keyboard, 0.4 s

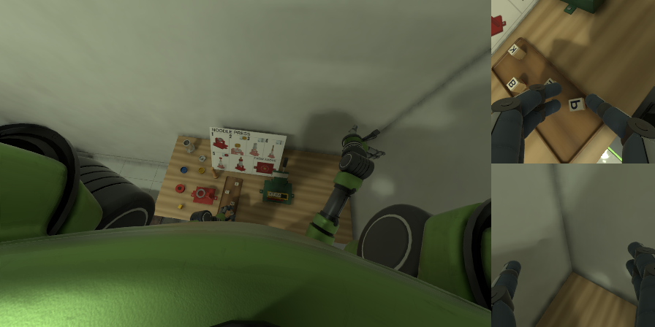R 502 620 352, 79 47 39, 45 0 -89, 126, tips 0 -75 146, 12 74 147, -12 74 147. L -77 984 100, 39 79 48, 44 30 -85, 29, tips 0 24 145, 12 -22 147, -12 -22 146. Base. Head 9 68. Camera 1809, 0 93 38, 100 0 0

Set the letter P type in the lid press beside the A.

L> d1 f23 k1 e1
